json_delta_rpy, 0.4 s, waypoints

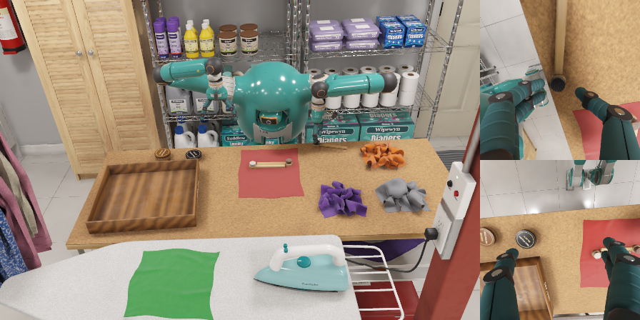R 370 -237 193, 0 0 -100, 0 100 0, 126, tips 0 -75 146, 12 74 147, -12 74 147. L 331 196 53, -1 0 -100, 96 -26 -1, 46, tips 0 32 145, 12 -31 146, -12 -31 146. Base. Camera 1967 -32 1102, -81 -6 -58, -4 100 -5

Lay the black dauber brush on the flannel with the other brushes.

{"right": {"position": {"x": 0.2, "y": -0.1, "z": -0.1}}, "left": {"position": {"x": -2.7, "y": 2.8, "z": -17.7}, "rotation": {"roll": 0.6, "pitch": 1.0, "yaw": -0.1}, "grip": 0.36, "thumb": {"thumb_x": 0.0, "thumb_y": 0.8, "thumb_z": -0.1}, "index": {"index_x": 0.0, "index_y": 0.1, "index_z": -0.1}, "middle": {"middle_x": 0.0, "middle_y": -0.3, "middle_z": 0.1}}, "base": {"forward": 0.0, "left": -0.1, "turn_left": 0.0}}
